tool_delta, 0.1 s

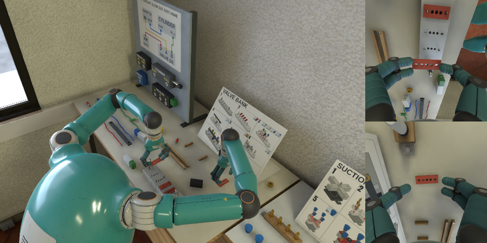R 197 1009 907, 0 100 -1, -80 -1 -61, 59, tips 0 -38 137, 12 38 138, -12 37 138. L -111 955 950, 0 100 1, -79 1 -61, 48, tips 0 33 132, 12 -31 131, -12 -31 131. Base. Camera 1048, 1 61 79, 100 -1 0

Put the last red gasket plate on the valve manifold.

R500500500500500500501t500500500i500500500m500500500 L513514526499500504485t500496499i500502500m500502500 B500500500
